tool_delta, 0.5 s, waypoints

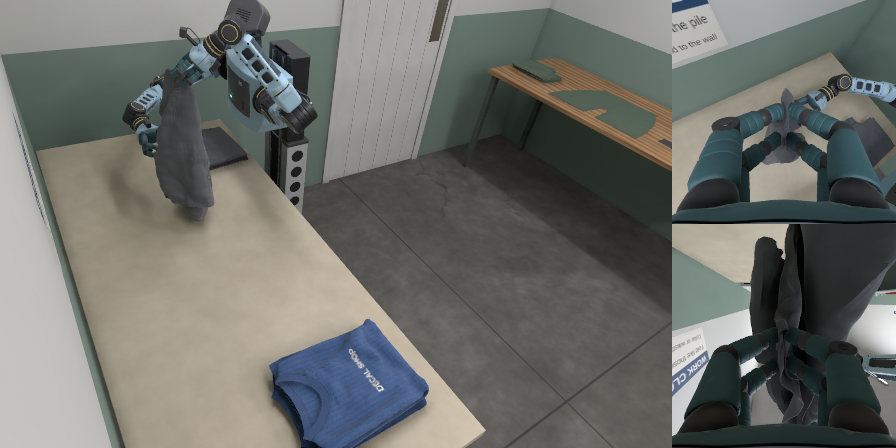R -488 896 1372, 63 18 -75, 77 0 64, 0, tips 18 -9 128, 19 7 127, -19 8 128, -19 -8 128. L -389 600 1318, -71 70 0, -5 -4 100, 0, tips 19 9 128, 19 -6 127, -19 -8 128, -19 7 128. Base. Camera 1148, 7 64 77, 99 -12 0

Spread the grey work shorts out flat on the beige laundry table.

R440500490t500524485i500465472m500463470r500537470 L543503457500500500500t500475484i500534473m500536472r500464471
